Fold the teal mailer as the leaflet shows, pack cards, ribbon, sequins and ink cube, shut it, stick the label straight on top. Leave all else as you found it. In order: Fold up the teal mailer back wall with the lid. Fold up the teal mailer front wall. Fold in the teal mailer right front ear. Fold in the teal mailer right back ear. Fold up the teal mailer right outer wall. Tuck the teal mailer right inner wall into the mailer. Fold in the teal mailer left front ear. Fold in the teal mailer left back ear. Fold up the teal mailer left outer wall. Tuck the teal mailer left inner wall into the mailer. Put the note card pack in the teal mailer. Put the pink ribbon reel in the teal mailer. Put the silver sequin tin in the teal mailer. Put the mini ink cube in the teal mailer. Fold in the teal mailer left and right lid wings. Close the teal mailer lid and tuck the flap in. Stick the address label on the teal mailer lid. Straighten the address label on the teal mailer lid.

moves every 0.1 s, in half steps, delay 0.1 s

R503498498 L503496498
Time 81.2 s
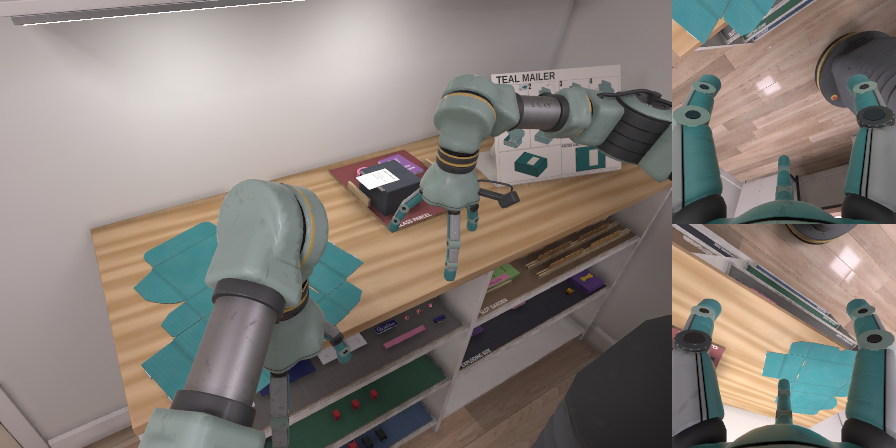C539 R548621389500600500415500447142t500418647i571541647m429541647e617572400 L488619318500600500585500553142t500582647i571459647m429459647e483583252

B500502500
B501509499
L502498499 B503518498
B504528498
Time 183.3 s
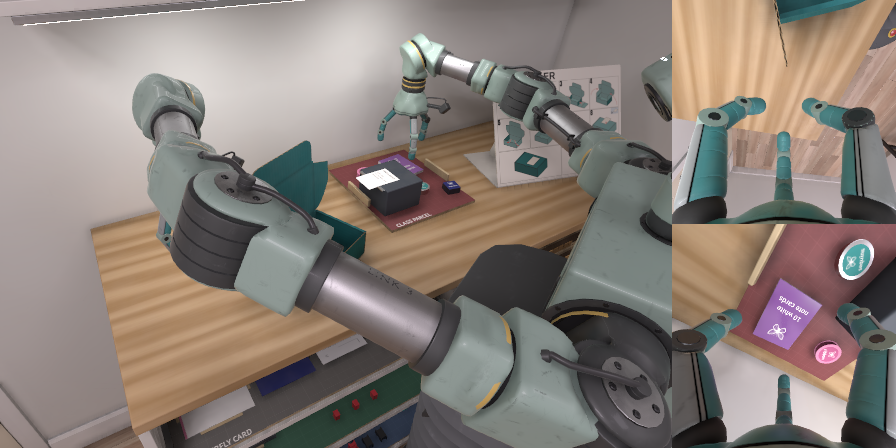C539 R553641518500600500419500442120t500442647i563537648m437536648e608590474 L446622387503600498596497472048t500532646i528484647m473484647e478565325

Rt500507499i506503499m494504499
Rt500504499i505503499m494503499
Ri505503499m495503499
Ri504502499m497502499
hold
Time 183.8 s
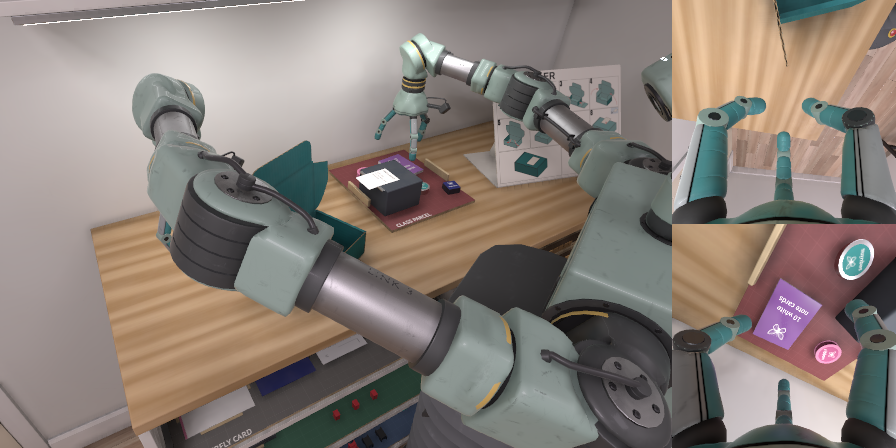C539 R553641518500600500419500442127t500451646i571541646m428541646e608590474 L446622387503600498596497472048t500532646i528484647m473484647e478565325

Ri501501500
Rt500501500
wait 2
R502514499t500502499
R501532502500498500500
R502556503 L503498496
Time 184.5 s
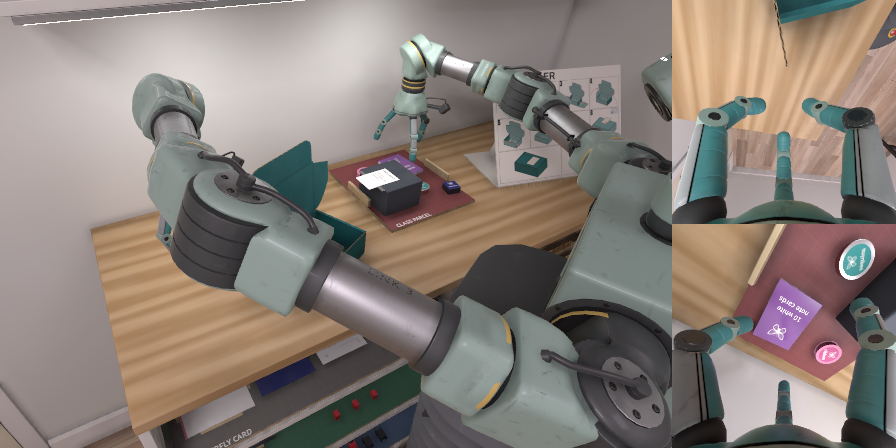C539 R553642518500600500419500442127t500454645i573542646m427542646e608590474 L446622387503600498596497472048t500532646i528484647m473484647e478565325

R500570504500496500500
R501568502
R501560502
R502546499
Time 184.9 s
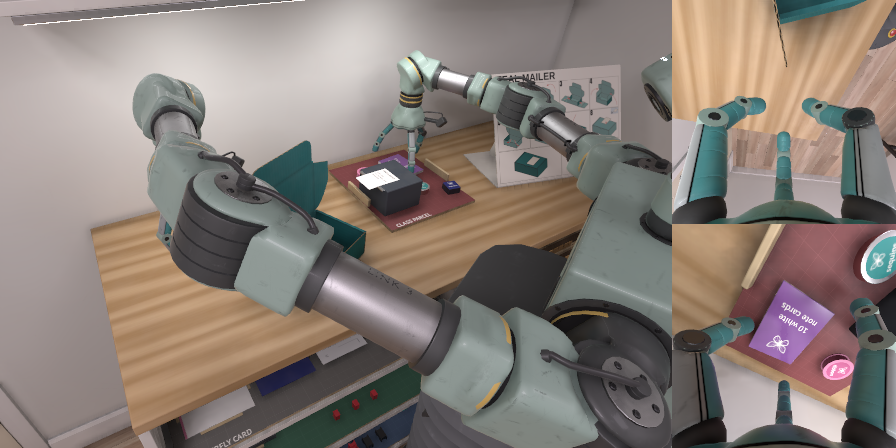C539 R553653519501600500420500441127t500454645i573542646m427542646e607595474 L446622387503600498596497472048t500532646i528484647m473484647e478565325

R501534497
R503522496
hold
hold
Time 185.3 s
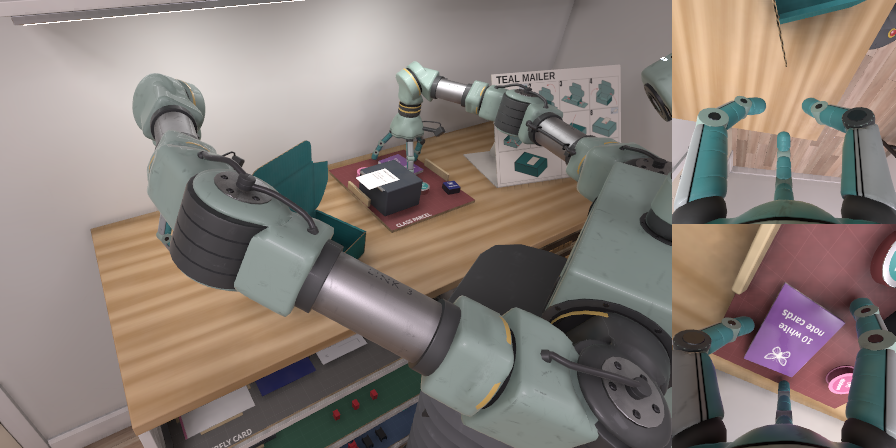C539 R553658520500600500420500440127t500454645i573542646m427542646e607599474 L446622387503600498596497472048t500532646i528484647m473484647e478565325

hold
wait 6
Rt500507500i499499500m502499500
Ri487492505m514492505
Rt500505500i486492505m514492505
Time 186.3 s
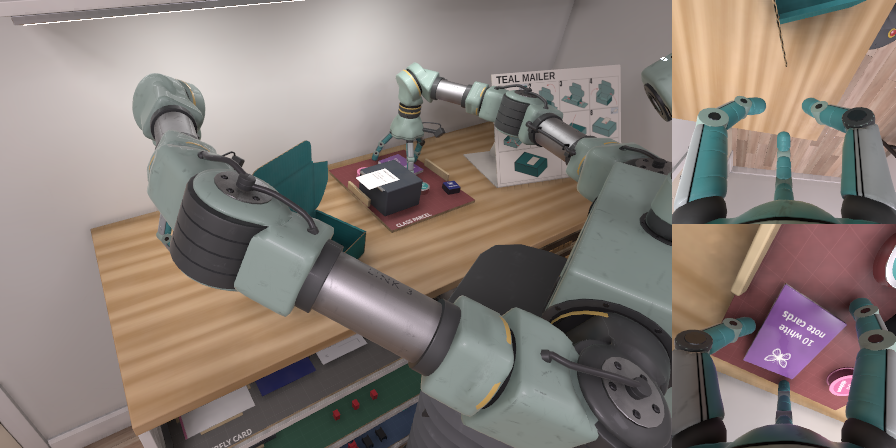C539 R553659520500600500420500441122t500458645i572542646m429541646e607599474 L446622387503600498596497472048t500532646i528484647m473484647e478565325

Ri486492504m514492504
R503496496i486492503m514492503
Ri486492503m514492503
Ri486492502m514492502
Ri485493502m515493502
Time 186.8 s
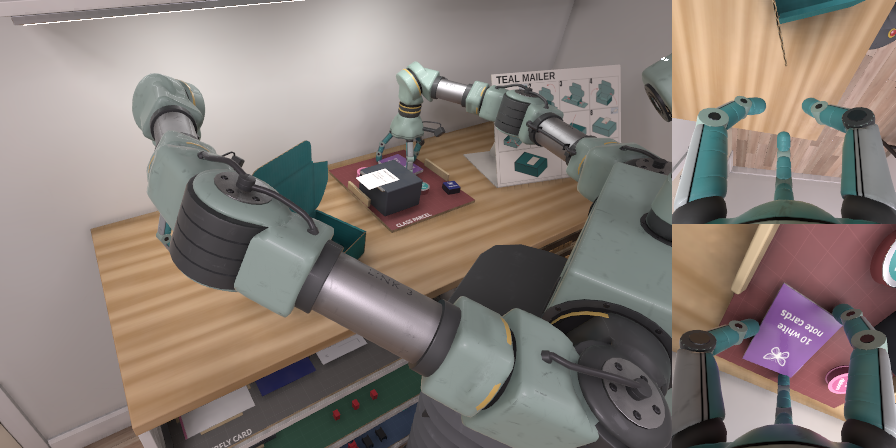C539 R552658519500600500420500440102t500460645i560533650m440534650e607599474 L446622387503600498596497472048t500532646i528484647m473484647e478565325

hold
Rt500500501i486495502m514496502
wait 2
R503492498
R503480498
R503464496
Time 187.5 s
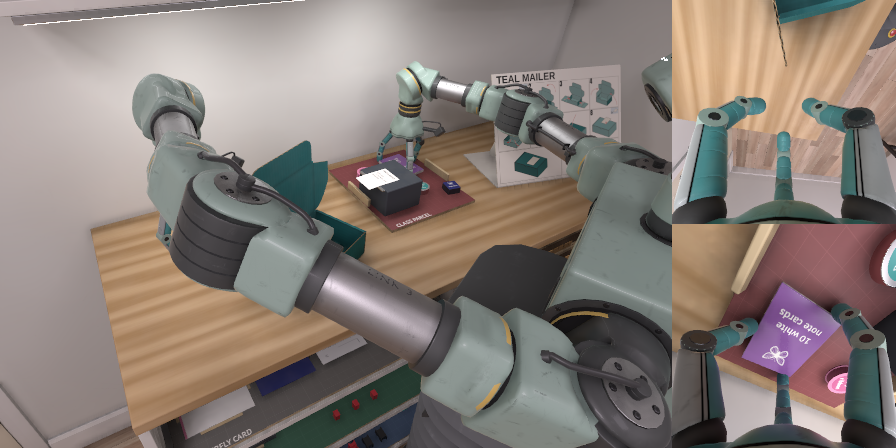C539 R553658519500600500420500440102t500459646i559532651m441532650e607599474 L446622387503600498596497472048t500532646i528484647m473484647e478565325

R502448495t500498500
R502430495i486497502
R500416496
R501414497
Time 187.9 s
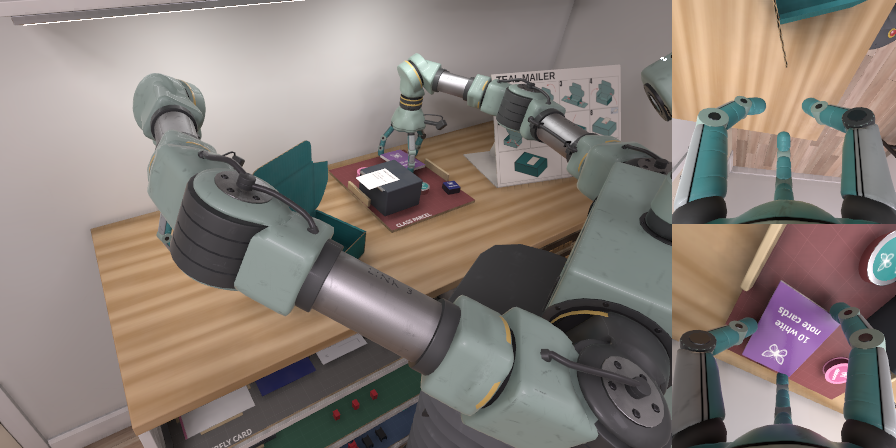C539 R553653520500600500420500441101t500458646i559531651m441531650e608595474 L446622387503600498596497472048t500532646i528484647m473484647e478565325

R500422496
R502444495
hold
R503486496
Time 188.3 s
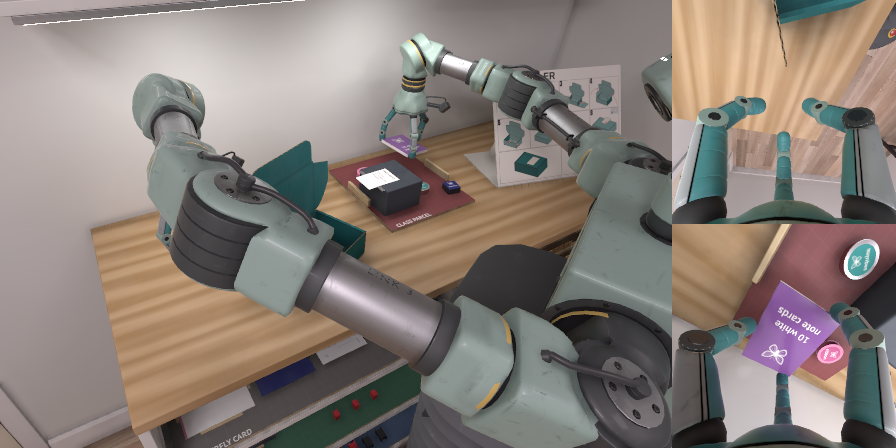C539 R553641519500600500420500441102t500457646i559530651m441531650e607589474 L446622387503600498596497472048t500532646i528484647m473484647e478565325

hold
hold
hold
R497472486500496500500
R489452472501490502500
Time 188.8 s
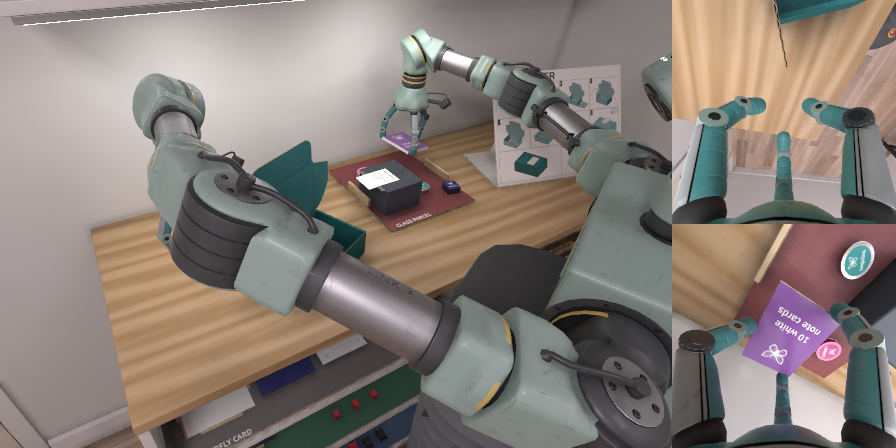C539 R553639520500600500420500440102t500457646i559530651m441531650e607588474 L446622387503600498596497472048t500532646i528484647m473484647e478565325

R472450433501478502500
R456468394501464502500
R440488361503452501500
R433500345503444501500
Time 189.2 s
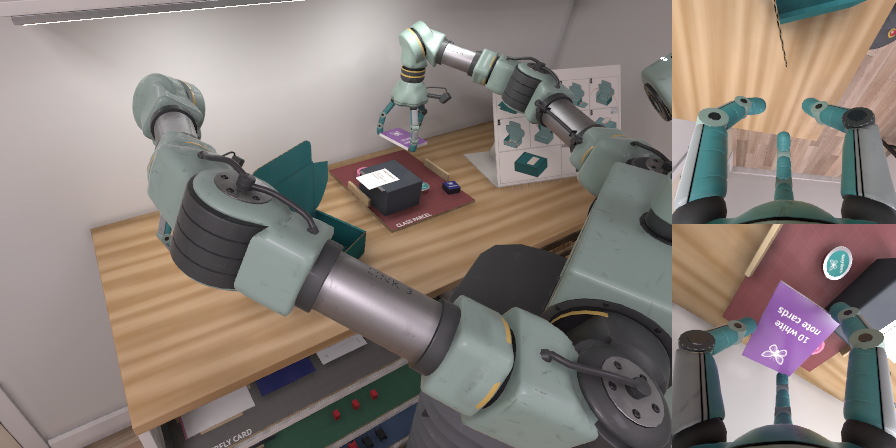C539 R549633512500600500425500433102t500457646i559530651m441531650e609585474 L446622387503600498596497472048t500532646i528484647m473484647e478565325

R428506336501440502500
R429506333500440500500e459518493
R428508332500440500500e441520489
R429508333500440500500
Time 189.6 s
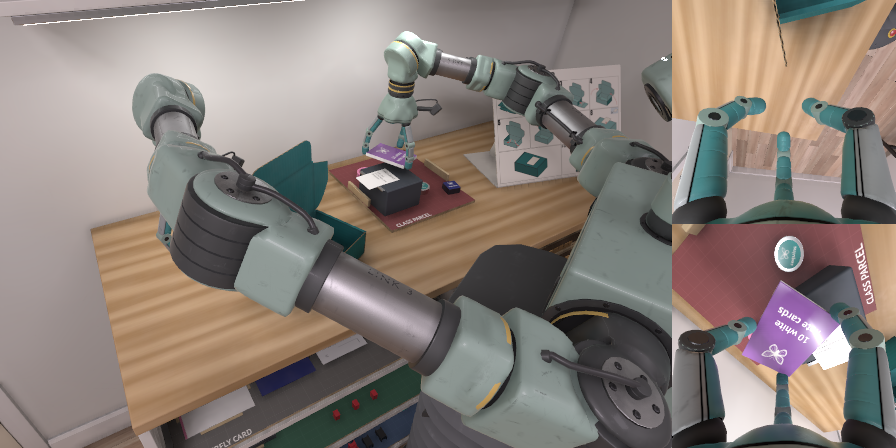C539 R538633488499600502450501414102t500457646i559530651m441531650e608586474 L446622387503600498596497472048t500532646i528484647m473484647e478565325

R429506333501440502500
R428506336501438502500
R426506340501434502500
R422508349503430501500
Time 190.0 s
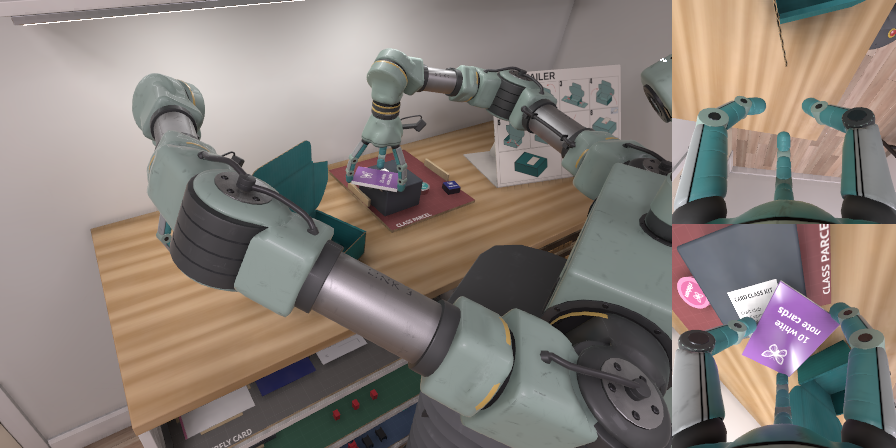C539 R527635462498600502480502402102t500457646i559530651m441531650e597589471 L446622387503600498596497472048t500532646i528484647m473484647e478565325

R421506363503424501500
R421506379503420501500
R421504393503418501500
R422504402505418502500
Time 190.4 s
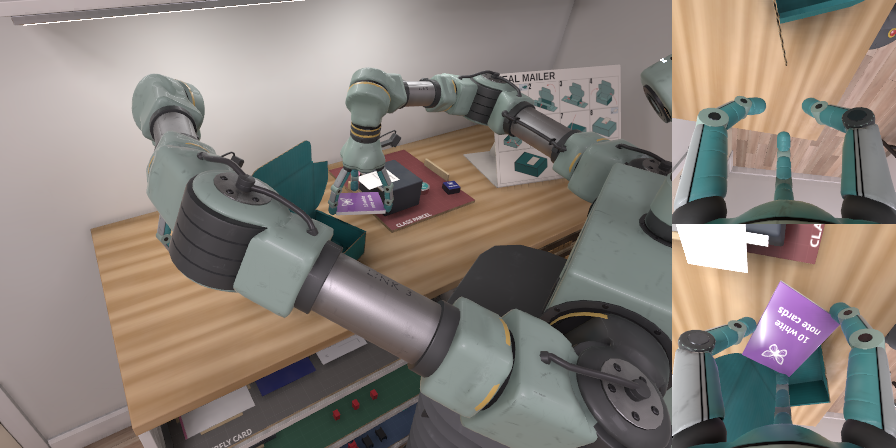C539 R516636442497600503514503401102t500457646i559530651m441531650e581588465 L446622387503600498596497472048t500532646i528484647m473484647e478565325

R422504406505418502500
R423508408505420502500
R427522415504424500500
R434544424504434500500
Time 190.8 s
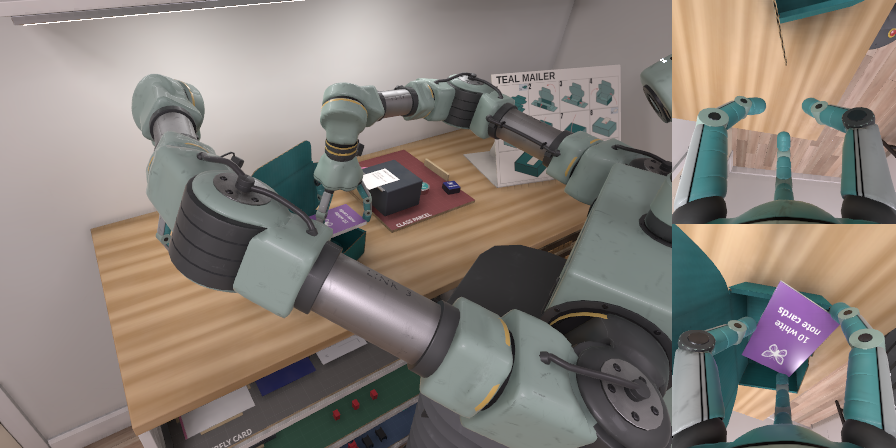C539 R502638425495600504560506420102t500457646i559530651m441531650e567586455 L446622387503600498596497472048t500532646i528484647m473484647e478565325

R454570450503454501500
R474586474
R491586492501490502500
R497574499
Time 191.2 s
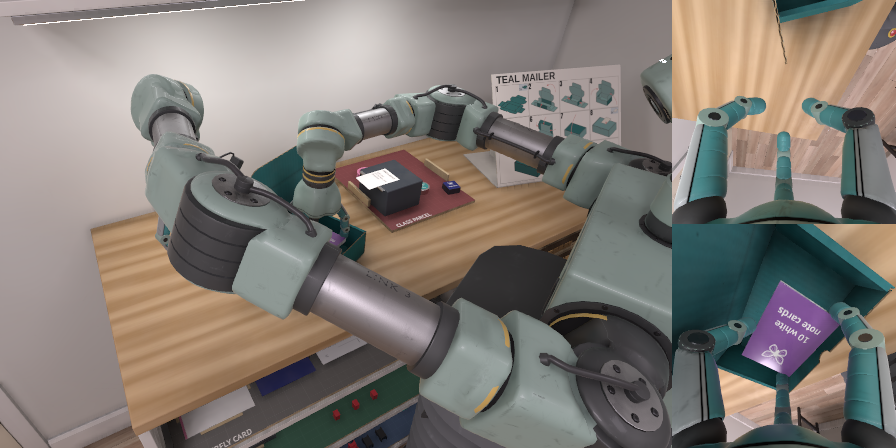C539 R493647415495600504581506442102t500457646i559530651m441531650e558590447 L446622386503600498596497472048t500532646i528484647m473484647e478565325

R503556501
R503540501e498542497
R503524501e498532497
Re498520497
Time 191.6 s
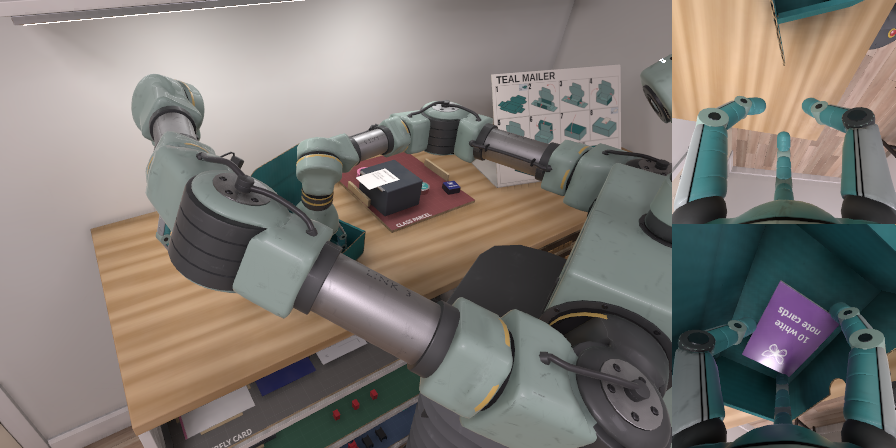C539 R492658415494600504582507443102t500457646i559530651m441531650e557597447 L446622387503600498596497472048t500532646i528484647m473484647e478565325

hold
hold
hold
hold
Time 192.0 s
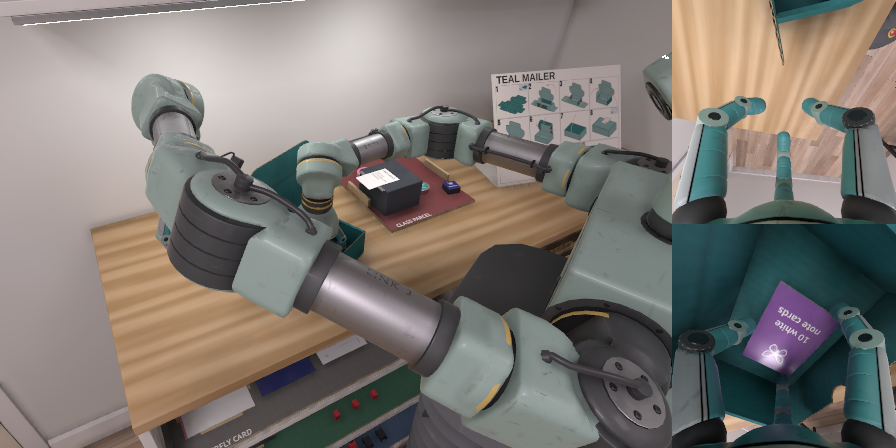C539 R492659415494600504582507443102t500457646i559530651m441531650e557599447 L446622386503600498596497472048t500532646i528484647m473484647e478565325

Rt500502500i503502500m497502500
Rt500504500
Rt500505499
Rt500501500i502501500m498501500
Rt500498500i503501500
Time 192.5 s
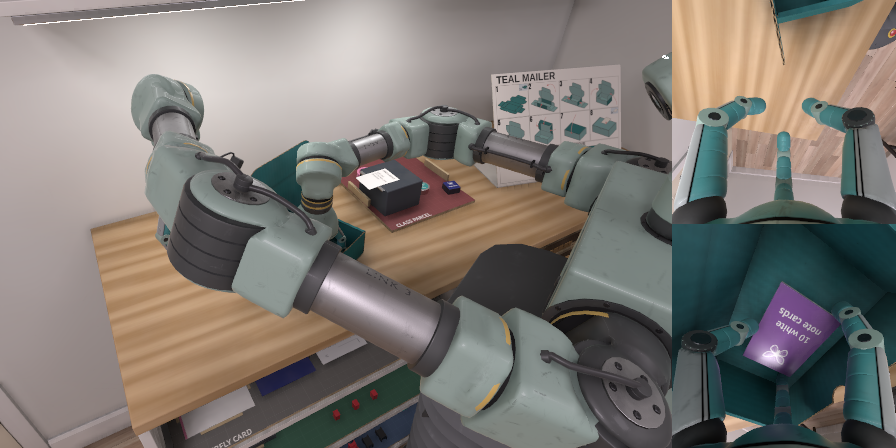C539 R492659415495600504582507443103t500461646i561532651m438533650e557599447 L446622386503600498596497472048t500532646i528484647m473484647e478565325

Rt500496501i503501500
Ri503502499m497502499
Ri505503498m495503499
Rt500500499i506504498
Ri505504498m495503499
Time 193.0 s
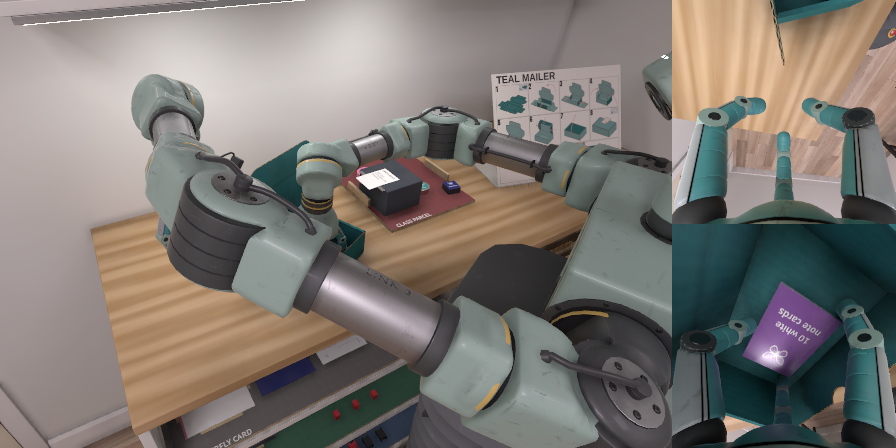C539 R492659415494600504582507443111t500457647i565534650m434535650e557599447 L446622386503600498596497472048t500532646i528484647m473484647e478565325

Ri502503499m498501499
Rt500502500i498499501m501500500
Rt500505499i496497501m500501499
Rt500504499m502499500
Rt500501500i496497501m503498501
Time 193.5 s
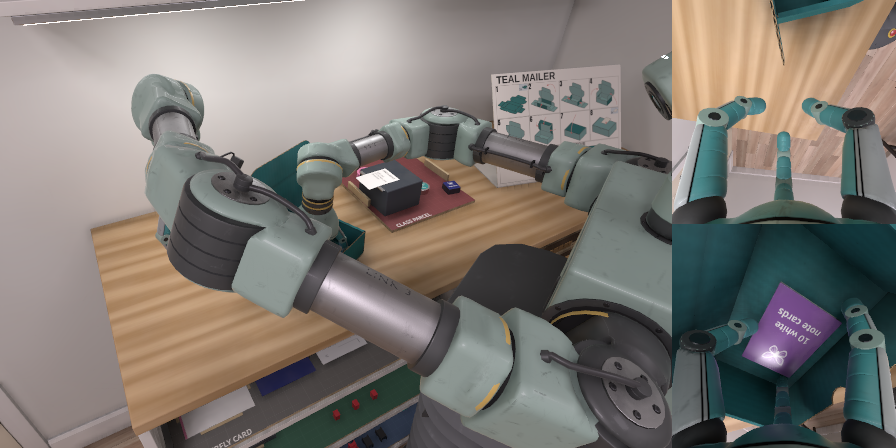C539 R492659415494600504582507443114t500460646i568536649m431537649e558599447 L446622386503600498596497472048t500532646i528484647m473484647e478565325

Rt500498500i496497501
R504500503t500497501i496497502
Rm502499501
Rt500498501i497498502m503498501
Ri499499501m502499500
Ri500500501m502499500
Ri502500499
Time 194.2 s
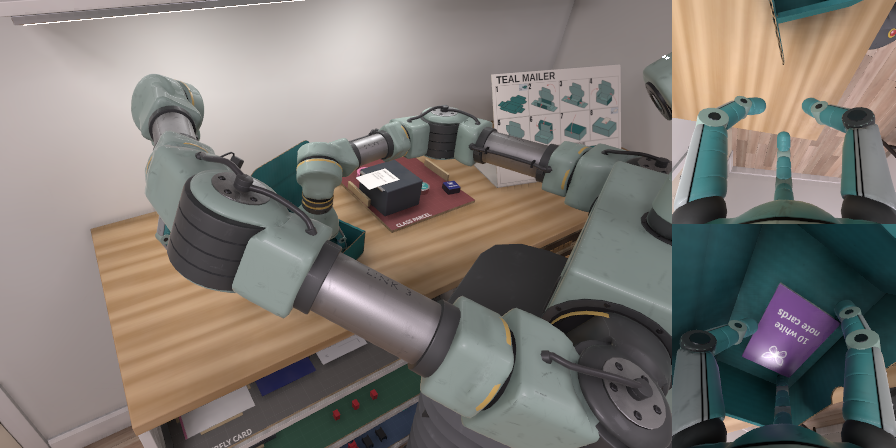C539 R492659416495600504582507443109t500458646i564533651m435535650e557599447 L446622386503600498596497472048t500532646i528484647m473484647e478565325

Ri503501498m499500500
R503492501t500502499i506502497m499500501
R504474500t500504498i506502497m500499501
R503450498t500505498i503501499m500500501
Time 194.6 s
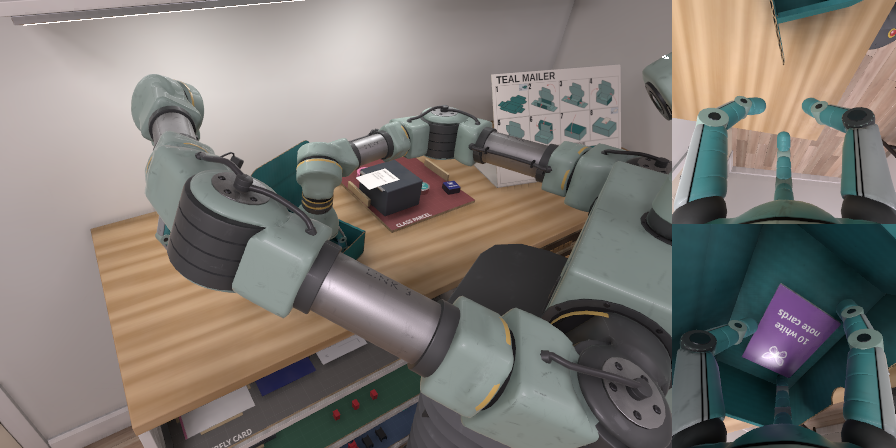C539 R492659416495600504582507443111t500459646i566534650m434535650e558599447 L446622386503600498596497472048t500532646i528484647m473484647e478565325

R505426497t500503498i498500500 L503496498
R505416497t500498501m499502499
R505418497t500496502i498502499m496505497
R505434497t500496502i500503498
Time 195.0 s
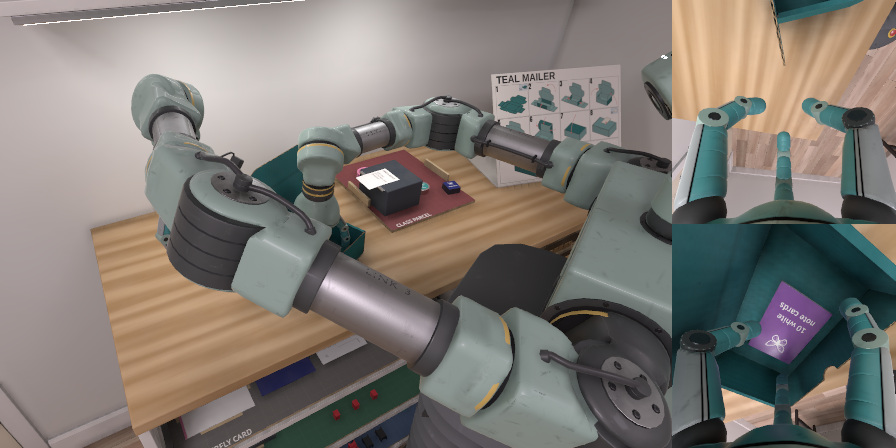C539 R493650416494600504582507443109t500462644i567535649m434535651e558593447 L446622386503600498596497472048t500532646i528484647m473484647e478565325

R503458498t500497501i500503498m496504496
hold
Rm500501498
Rm503499500
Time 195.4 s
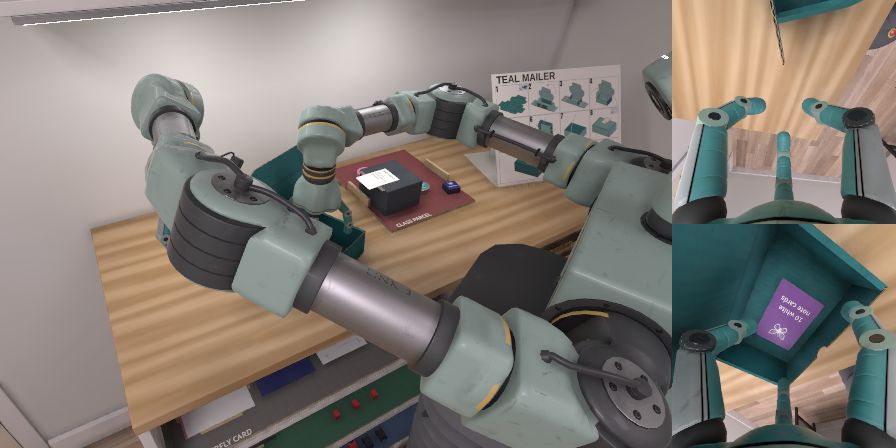C539 R493642415494600504582507443116t500458646i566538647m431539647e558587447 L446622386503600498596497472048t500532646i528484647m473484647e478565325

Rt500501500
R505494502t500485500i497498499m504498500
R514482508t500492500i490495499m510494500
R529470523500502500500t500495500i490494500m510494500
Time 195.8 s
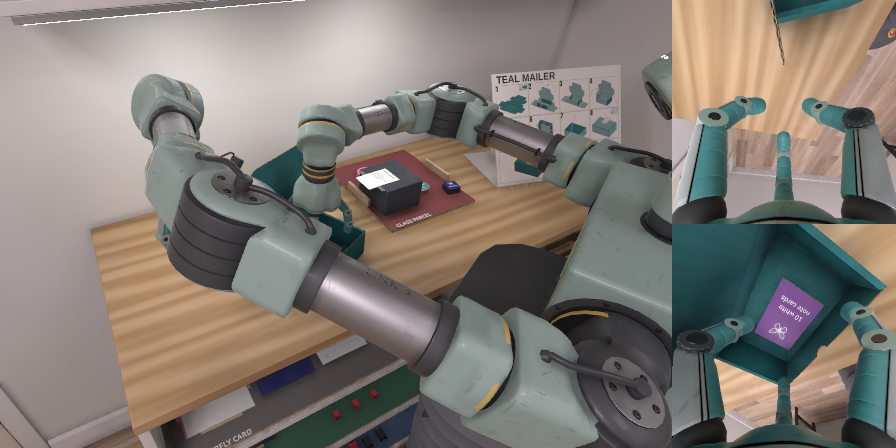C539 R493642415494600504582507443116t500450647i564537647m435537647e558587447 L446622386503600498596497472048t500532646i528484647m473484647e478565325

R552468551499506498500t500501500i489494500m510494500
R576474581497510499500i489494500m510494500
R597482611497512499500i489494500m511494500
R609486629496514497500t500488500i489494500m511494500
